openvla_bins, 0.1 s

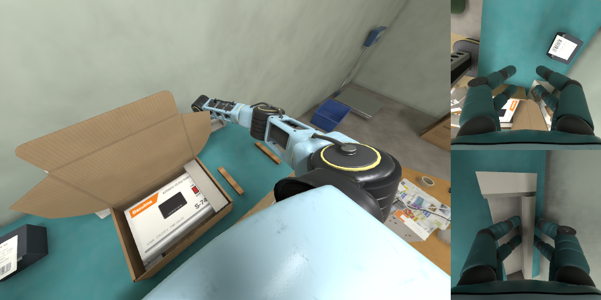R -146 -121 838, -22 30 93, -53 -83 14, 11, tips 19 -14 130, 19 13 131, -19 14 130, -19 -14 130. L -506 294 206, -11 47 88, -84 -51 17, 30, tips 19 23 131, 19 -23 131, -19 -23 131, -19 24 131. Base. Head -38 54. Camera 641, 0 -59 -81

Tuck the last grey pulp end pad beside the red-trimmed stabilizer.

128 121 120 128 128 128 0 128 128 128 128 128 128 128 128 128 128 128 128 128 128 128 128 128 128 68 128 128 128 128 128 128 128 128 128 128 128 128 128 128 128 128 128
